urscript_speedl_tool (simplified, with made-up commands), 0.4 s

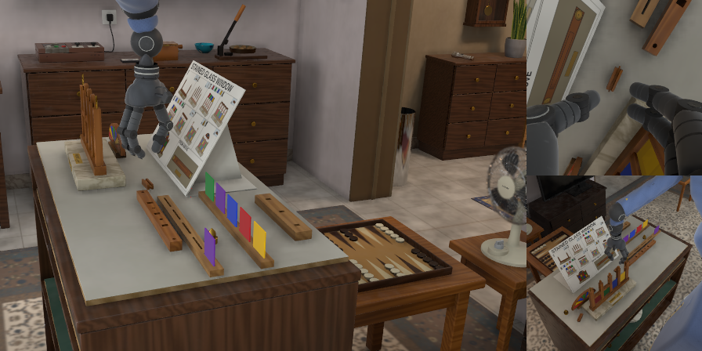R -276 492 1557, -2 100 -1, -68 -2 -74, 36, tips 0 -30 177, 15 29 178, -15 29 178. Base. Camera 610, 1 34 94, 100 -4 0

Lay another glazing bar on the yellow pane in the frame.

speedl(in_tool([0.010, 0.001, 0.108, 0.01, 0.00, -0.02]), a=5)
rq_move(195)
set_thumb([0.000, 0.000, 0.000])
set_index([0.000, 0.000, 0.000])
set_middle([0.000, 0.000, 0.000])
set_base([0.000, 0.000, 0.000])
